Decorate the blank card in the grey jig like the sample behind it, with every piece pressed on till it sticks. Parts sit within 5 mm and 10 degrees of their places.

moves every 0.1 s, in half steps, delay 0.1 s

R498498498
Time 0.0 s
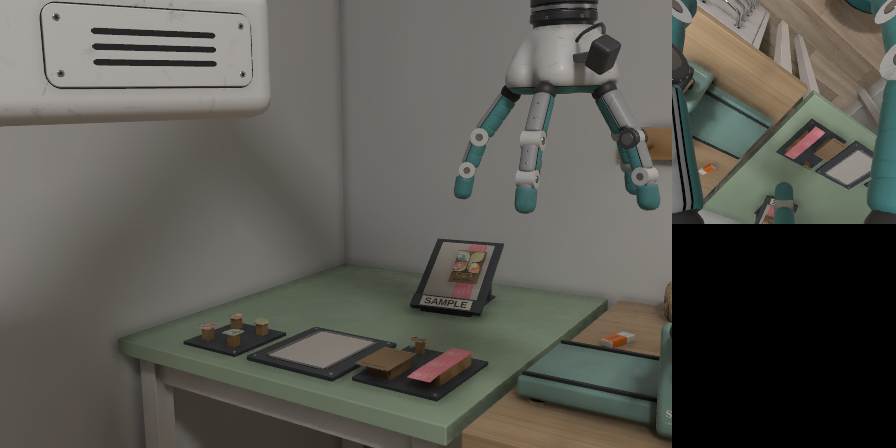C511 R553528423500600500440500580158t500410647i585472647m553573647r447573647l415472647e494387393

B503504500
R500498498 B511515500
B520528500
B526537500
B528539501
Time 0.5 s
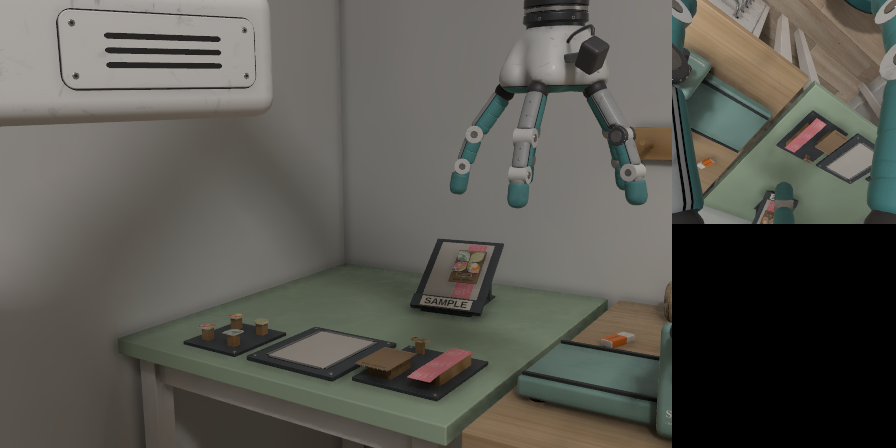C511 R553527432500600500440500580158t500410647i585472647m553573647r447573647l415472647e494387401

B524534501
B517523500
B507510500
hold
hold
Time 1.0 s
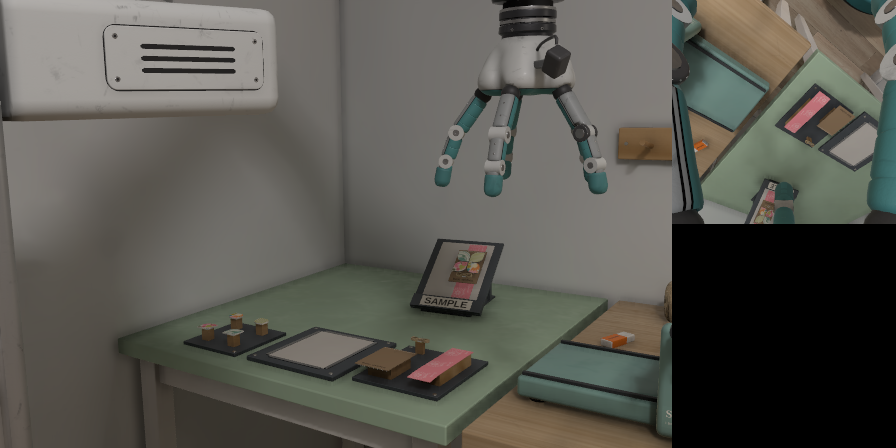C511 R552528449500600500439500580158t500410647i585472647m553573647r447573647l415472647e493387419

hold
hold
hold
hold
hold
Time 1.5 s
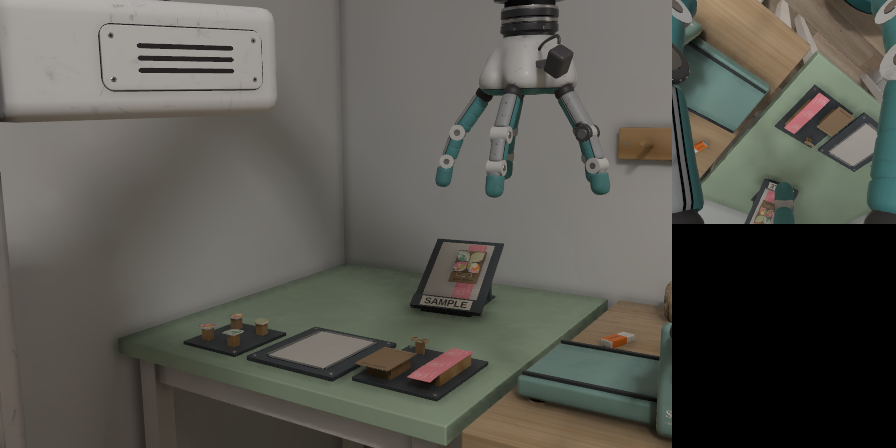C511 R552528449500600500439500580158t500410647i585472647m553573647r447573647l415472647e494387419

hold
hold
hold
Ri505499498l495499498
Ri513496493l487496493
Ri519494489l481494489
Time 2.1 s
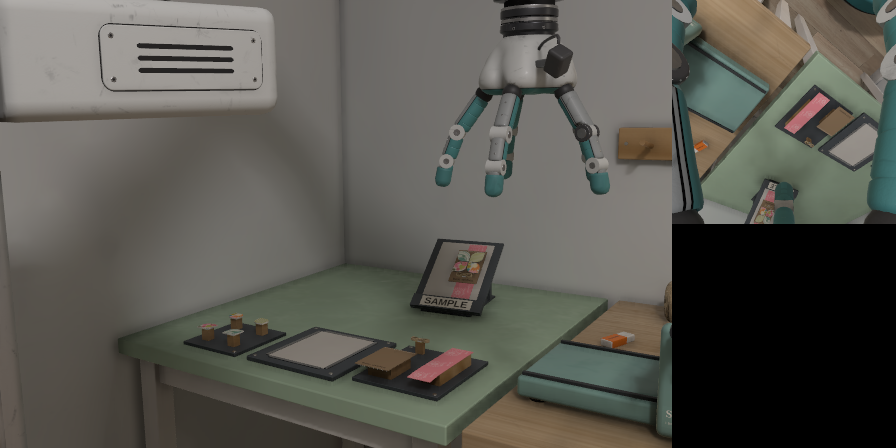C511 R552528449500600500439500580158t500410647i588472646m553573647r447573647l412472646e494387419

Ri518494489l482494489
Ri512496491l488496491
Ri510497492l490497492
Ri504498496l496498496
hold
